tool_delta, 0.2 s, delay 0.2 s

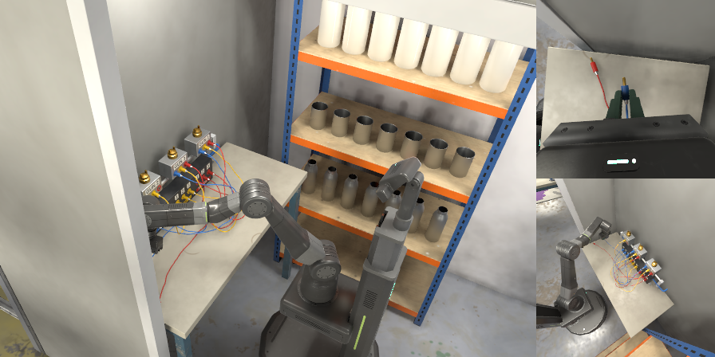R -379 1357 1065, -10 93 -36, -96 0 28, 12. Base. Camera 2256, 3 66 75, 100 -4 0

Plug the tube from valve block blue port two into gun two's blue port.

R486496463487500531488 B500500500
